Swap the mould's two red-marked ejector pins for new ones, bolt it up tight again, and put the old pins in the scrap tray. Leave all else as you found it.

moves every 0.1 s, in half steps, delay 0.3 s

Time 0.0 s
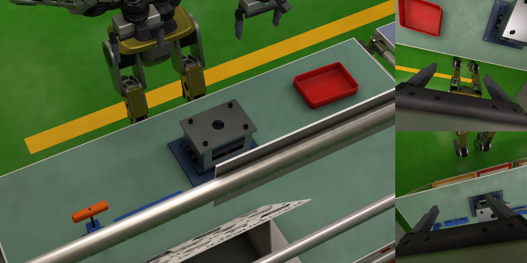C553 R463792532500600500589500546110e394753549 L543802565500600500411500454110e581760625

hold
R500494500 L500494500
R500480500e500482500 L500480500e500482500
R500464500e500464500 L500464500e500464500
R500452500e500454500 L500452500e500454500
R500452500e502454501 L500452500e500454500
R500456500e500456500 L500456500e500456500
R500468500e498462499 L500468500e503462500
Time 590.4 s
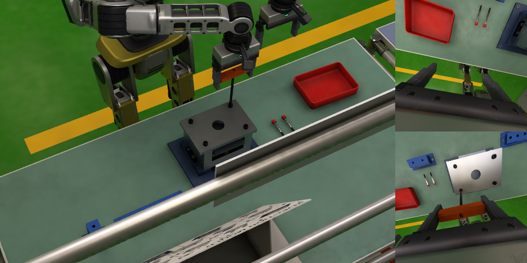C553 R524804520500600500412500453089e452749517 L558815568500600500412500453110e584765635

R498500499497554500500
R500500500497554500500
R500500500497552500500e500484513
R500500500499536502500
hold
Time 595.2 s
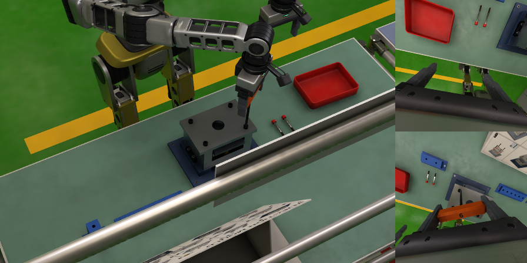C553 R534801500499600500453500412089e467759521 L558815568500600500412500453110e584765635

R500502500
R500506500
R500510500500502500500
R500508500500522500500
R498506499500542500500
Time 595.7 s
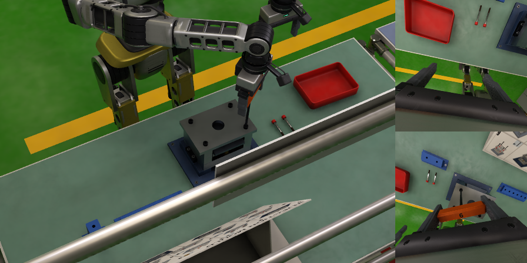C553 R535803501500600500453500412089e466759521 L558815568500600500412500453110e584765635

R498506499500552500500e497492503
R498506499500554500500
R500500500500556500500
R500498500499554502500
R500498500500554500500
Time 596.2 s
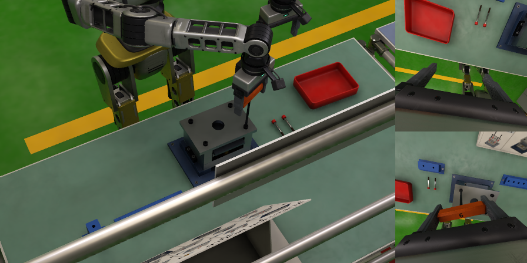C553 R534804501500600500433500426089e466758521 L558815568500600500412500453110e584765635

R498498499500556500500
R498498499500552500500
R498498499500542500500
R498498499500526500500
hold
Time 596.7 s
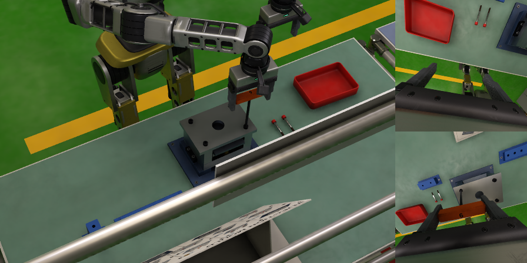C553 R534805501500600500408500461089e466757521 L558815568500600500412500453110e584766635

hold
R498498499502528501500
R498498499500550500500
R497498500500560500500
R498498499500562500500
